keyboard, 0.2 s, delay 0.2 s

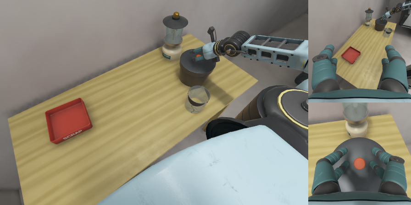R 223 474 586, -32 70 64, 90 0 45, 53, tips 19 -35 131, 19 34 131, -19 32 130, -19 -34 131. L -400 184 16, 36 47 80, 90 5 -43, 112, tips 19 66 131, 19 -66 131, -19 -66 131, -19 66 131. Base. Head -35 58. Camera 634, 0 85 53, 100 0 0

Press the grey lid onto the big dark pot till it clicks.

R> d4 r28 s7 z8 thumb 0 -6 0 index 0 6 0 middle 0 7 0 ring 0 -6 0
